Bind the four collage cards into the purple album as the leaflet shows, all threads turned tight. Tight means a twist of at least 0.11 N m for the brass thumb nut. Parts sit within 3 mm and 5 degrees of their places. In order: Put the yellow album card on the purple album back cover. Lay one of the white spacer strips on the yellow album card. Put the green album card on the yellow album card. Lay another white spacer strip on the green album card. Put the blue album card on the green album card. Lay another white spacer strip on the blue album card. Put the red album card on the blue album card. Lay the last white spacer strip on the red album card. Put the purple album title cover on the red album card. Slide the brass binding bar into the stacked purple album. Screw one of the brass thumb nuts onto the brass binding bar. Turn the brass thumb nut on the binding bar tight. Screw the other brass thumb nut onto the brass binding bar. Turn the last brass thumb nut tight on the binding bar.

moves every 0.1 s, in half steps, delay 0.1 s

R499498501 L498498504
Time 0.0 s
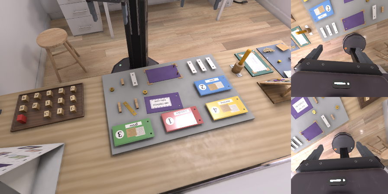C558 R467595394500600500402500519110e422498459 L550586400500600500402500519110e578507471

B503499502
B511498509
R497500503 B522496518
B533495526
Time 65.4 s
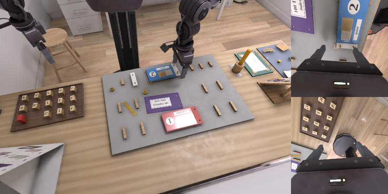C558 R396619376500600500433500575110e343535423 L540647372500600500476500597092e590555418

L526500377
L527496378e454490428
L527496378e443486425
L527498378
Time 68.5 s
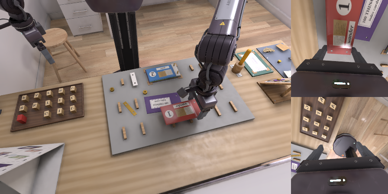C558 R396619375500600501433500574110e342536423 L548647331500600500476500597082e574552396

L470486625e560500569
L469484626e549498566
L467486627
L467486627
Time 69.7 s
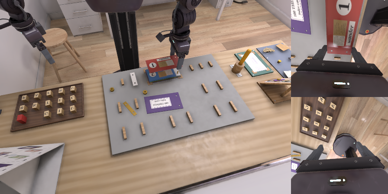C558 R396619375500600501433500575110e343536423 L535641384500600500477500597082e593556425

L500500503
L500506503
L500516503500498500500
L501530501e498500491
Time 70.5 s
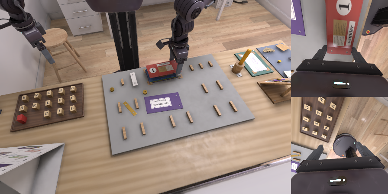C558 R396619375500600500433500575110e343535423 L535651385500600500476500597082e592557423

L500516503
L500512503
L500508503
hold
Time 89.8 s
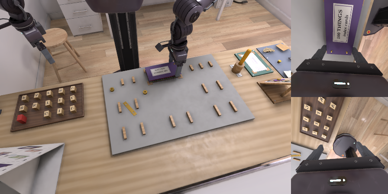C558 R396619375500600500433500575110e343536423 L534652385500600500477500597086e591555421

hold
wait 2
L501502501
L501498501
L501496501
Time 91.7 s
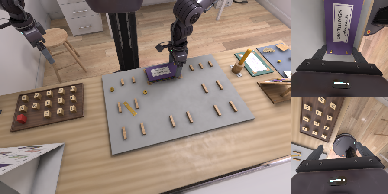C558 R396619375500600500433500575110e343536423 L534653385500600500477500597086e591556422

L501500501
hold
hold
hold
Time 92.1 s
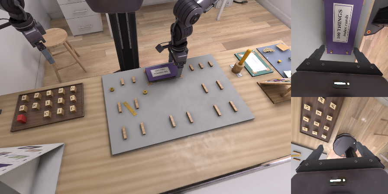C558 R396619375500600500433500575110e343536423 L535654385500600500477500597097e591556421

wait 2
L499486501
L496474498500500500496
L480470481499496501500
L459474461500490500500
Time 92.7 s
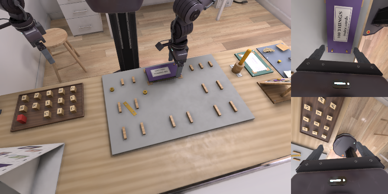C558 R396619376500600500433500575110e343536423 L533649383500600500475500597094e591554420

L438484440500484500500
L423496424500480500500
L418500418500480500500e421482399
L417498421500480500500e419488411
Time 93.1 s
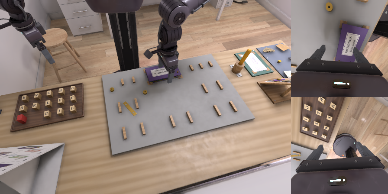C558 R396619375500600501433499575110e343536423 L517648367500600500462500593093e577550399

L419498423499480501500e417496424
L420498421499480501500
L419498420500480500500
L419498420500480500500
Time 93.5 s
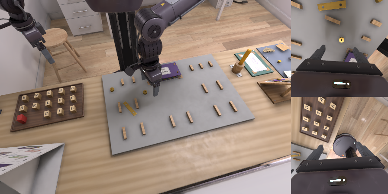C558 R396619375500600500433500575110e343536423 L501647351500600500450500587093e563549387

L420498421499480501500
L428498427499480501500
L449498447497486500500
L470498470497492500500
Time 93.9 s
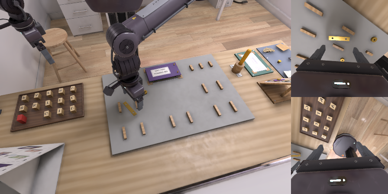C558 R396619375500600500433500575110e343536423 L484648335500600501438499578093e542552377

L491498487499496501500
L500498497
hold
hold
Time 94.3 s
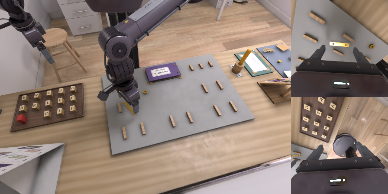C558 R396619375500600500433500574110e343536423 L482647332500600500436500577093e536553376

hold
hold
L506498503
hold
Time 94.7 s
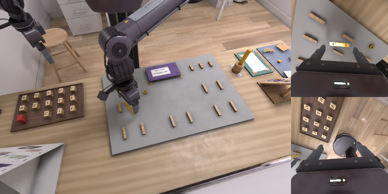C558 R396619375500600500433500575110e342536423 L482647332500600500436500577093e537553376

hold
hold
hold
L501508504
L501518504e493504498
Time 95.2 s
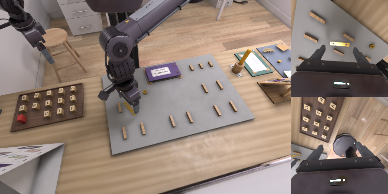C558 R396619375500600500433500575110e343536423 L482647332500600500436500577093e537553376

L501534504
L501546504500502500500
L501540504
L501522501500500500485
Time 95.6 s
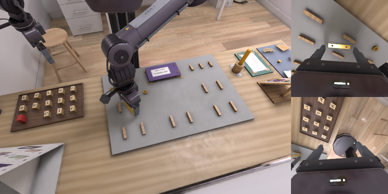C558 R396619375500600500433500575110e342536423 L482656332500600500437500577093e535558375

L501510501
hold
hold
hold
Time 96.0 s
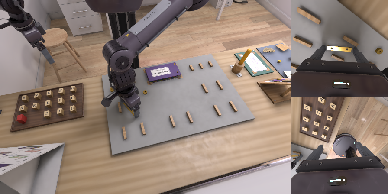C558 R396619375500600500433500575110e342536423 L482658332500600500436500577086e535558375

hold
hold
L503498503499500501495
hold
L501498501500500500500
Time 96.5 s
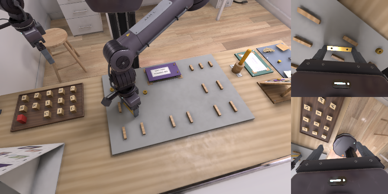C558 R396619375500600500433500575110e343536423 L482658332500600500436500577082e536558375

hold
hold
L503486503
L503472503
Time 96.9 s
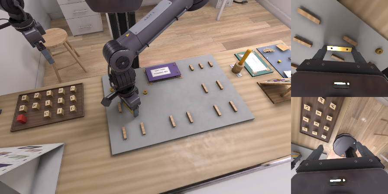C558 R396619375500600500433500575110e342536423 L482658332500600500436500577082e535558375

L503454503
L505448506
L520460519500504500500
L539480540500510500500
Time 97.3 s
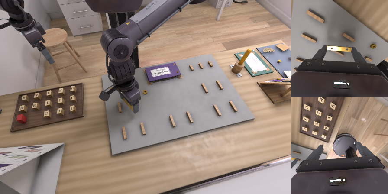C558 R396619375500600500433500575110e342536423 L484648334500600500437500578082e539553376

L564492561500514500500e571482525
L581494577500518500500
L588494585500520500500
L588496588501520499500
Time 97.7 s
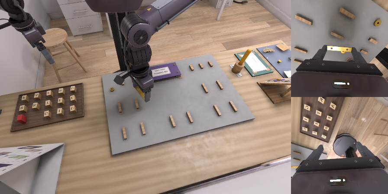C558 R396619375500600500433500574110e343535423 L497646347500600499446501584082e553550382

L588494588501520499500
L587494586500520500500e583494573
L588494585501520501500
L588494585501520499500
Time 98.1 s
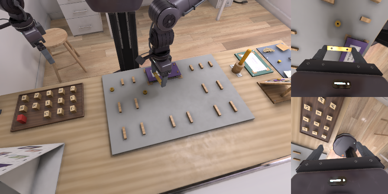C558 R396619375500600501433500575110e342536423 L519645368499600499462500592082e579549402

L587494586501520499500
L580494579500518500500
L558496558500514500500
L534498534501508499500
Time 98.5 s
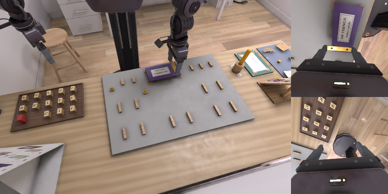C558 R397619376500600500433500574110e343536423 L535644384499600499474501597082e593554425

L515500516
hold
hold
hold
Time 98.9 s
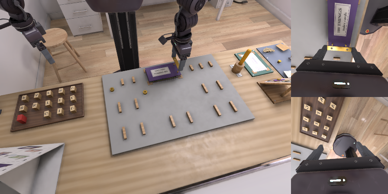C558 R396619375500600501433499575110e343536423 L537644386500600500476500597082e593555427

L501502501
L501508501
L500516500
L499522501
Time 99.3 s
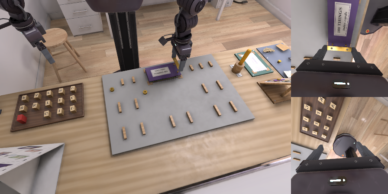C558 R396619375500600500433500575110e343536423 L537646386500600500476500597082e593556427

L499522501
L501518501
L501516501
L500516503
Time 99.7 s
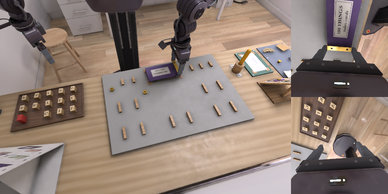C558 R396619375500600500433500575110e343536423 L537650385500600500476500597082e593556426

L500514503e498494491
L500508500
L500504500
hold
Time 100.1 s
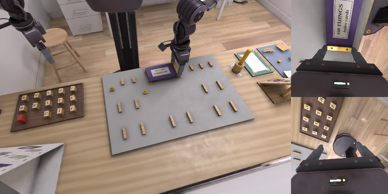C558 R396619376500600500433500575110e343535423 L537652386500600500476500597082e593556425

hold
L500502500
L500498500
L500496500
L500492500
hold
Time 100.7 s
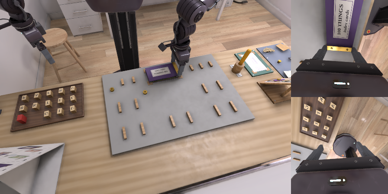C558 R396619375500600501433500575110e343535423 L537652385500600500476500597082e593556425

hold
L500502503
L500504503
L499506501
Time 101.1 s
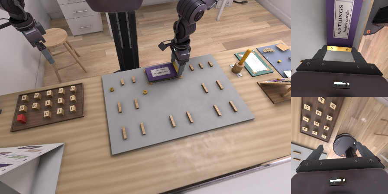C558 R396619375500600500433500575110e343535423 L537652385500600500476500597082e593556425

L499506501
hold
hold
hold
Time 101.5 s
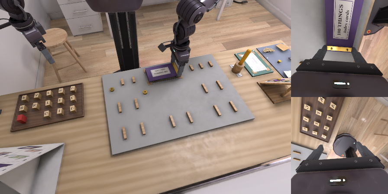C558 R396619375500600500433500575110e343535423 L537653385500600500476500597082e593556424

hold
hold
L499500501
hold
hold
hold
L500500503500500500510
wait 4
L500500500
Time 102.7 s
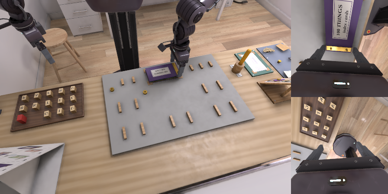C558 R396619375500600500433500575110e343535423 L537653385500600500476500597092e592556424

hold
hold
hold
L499486501
L494474497500496500460
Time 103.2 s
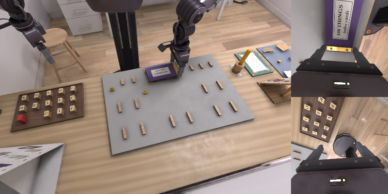C558 R396619375500600500433500575110e343535423 L537653385500600500476500597092e592556424

L474472480499478501460
L451478461500458500460
L431488441500440500500
L417494430500426500460e433482393
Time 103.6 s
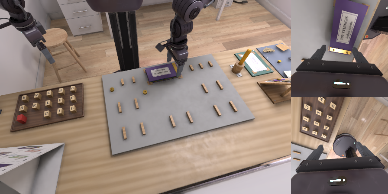C558 R397619376500600500433500575110e343535423 L531648381500600500460500592082e589553417

L411498426500422500463e423486397
L410498428500422500500e419498408
L413498431499422501500e419504423
L420498435499426501500
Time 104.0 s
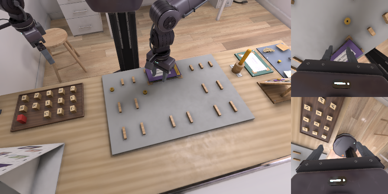C558 R396619375500600500433500575110e343536423 L510648362500600500413500549031e568551391

L441498450499446501500
L466498471499468501500
L488498490499486501500
hold
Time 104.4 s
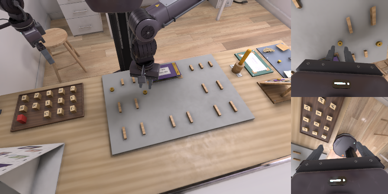C558 R396619375500600500433500575110e342536423 L498648353500600500401500516030e560553385

L503500503500500500500
hold
hold
hold
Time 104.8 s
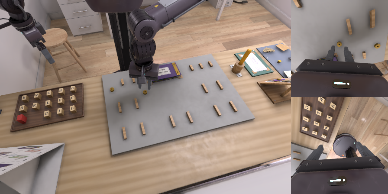C558 R396619375500600500433500575110e342536423 L498648353500600500401500515030e560553385

hold
L504498502
hold
hold
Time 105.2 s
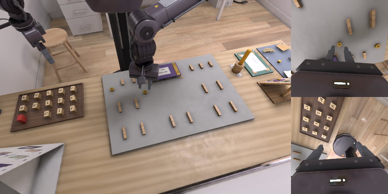C558 R396619375500600500433500575110e342536423 L499648353500600500401500515030e560553385

hold
L501506501
L501516501
L500532503
L500544503
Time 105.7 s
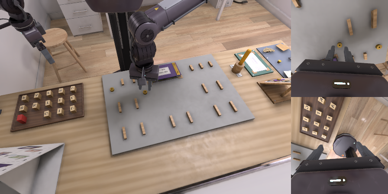C558 R396619375500600500433500575110e343536423 L499651353500600500401500515030e559555384

L501536501
L503522503500500500484
L501508501
hold
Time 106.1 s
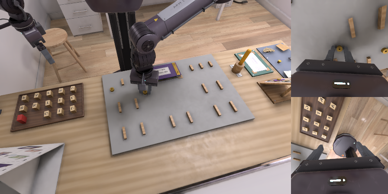C558 R396619375500600500433500575110e342536423 L499657353500600500401500515026e558558383

hold
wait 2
L501500501499500501495
hold
hold
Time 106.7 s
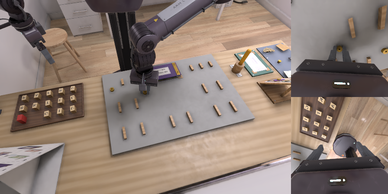C558 R396619375500600500433500575110e342536423 L499657353500600500401500515019e559558384

L503486503
L503472503e499480501
L501456501
L504450504
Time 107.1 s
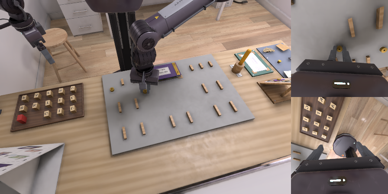C558 R396619375500600500433500575110e342536423 L499654353500600500401500515019e559556384

L519464515500494500500
L540482529501488499500
L569486546500480500500
L591486558500474500500
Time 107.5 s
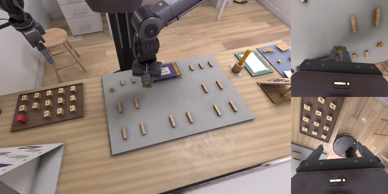C558 R396619375500600500433500575110e342536424 L505647357500600500400500509019e569552391

L599486567500472500500e584498583
L600484568500470500500
L597484566500470500500
L591488561501474499500
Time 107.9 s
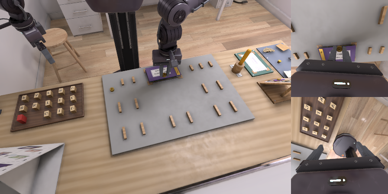C558 R396619375500600500433500575110e342536423 L526643371500600499401499487019e587554413

L566490546501480499500
L538494527501488499500
L516496512
hold
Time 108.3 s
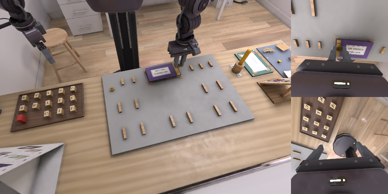C558 R397619376500600500433500575110e343536423 L538642379500600500403500475019e593556425

L499498501500500500500
L499500501
L500500503500498500500
L501504501500490500500
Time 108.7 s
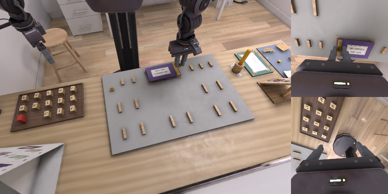C558 R396619375500600500433500575110e343536423 L539642379500600500403500474019e593556425

L500510500499484501500
L499520501499484501500
L499528501500488500500
L499526501
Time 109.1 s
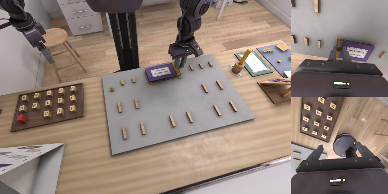C558 R396619375500600500433500575110e343536423 L539646379500600500407500463019e593558425

L500522503
L500516503
L500512503
L499508501
